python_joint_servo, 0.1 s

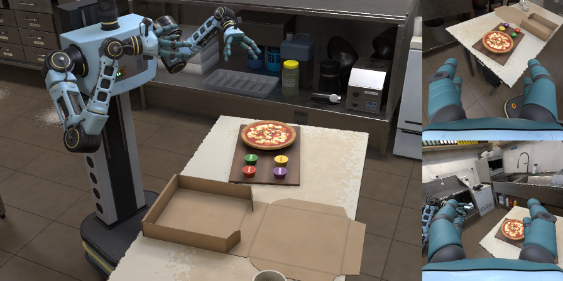R joints 45 16 -27 140 57 -68 114, 366 62 410, 35 93 -7, 92 -36 -17, 112, tips 19 -66 131, 19 66 131, -19 66 131, -19 -66 131. L joints -36 22 85 132 -73 92 -121, 275 443 222, 79 -35 -50, -34 -93 13, 112, tips 19 66 131, 19 -66 131, -19 -66 131, -19 66 131. Torso joints 625. Base. Camera 1595 -916 961, -64 57 -51, 68 73 -5
right.servo_j([0.790, 0.280, -0.479, 2.438, 1.002, -1.179, 1.991])
right.gripper.move(0.112)
right.move_thumb(0.019, -0.066, 0.131)
right.move_index(0.019, 0.066, 0.131)
right.move_middle(-0.019, 0.066, 0.131)
right.move_ring(-0.019, -0.066, 0.131)
left.servo_j([-0.632, 0.378, 1.479, 2.310, -1.278, 1.601, -2.112])
left.gripper.move(0.112)
left.move_thumb(0.019, 0.066, 0.131)
left.move_index(0.019, -0.066, 0.131)
left.move_middle(-0.019, -0.066, 0.131)
left.move_ring(-0.019, 0.066, 0.131)
torso.move(0.625)
base.move(0.000, 0.000, 0.000)

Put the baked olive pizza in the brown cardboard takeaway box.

left.servo_j([-0.633, 0.377, 1.478, 2.311, -1.278, 1.601, -2.111])
base.move(0.044, -0.045, 0.115)
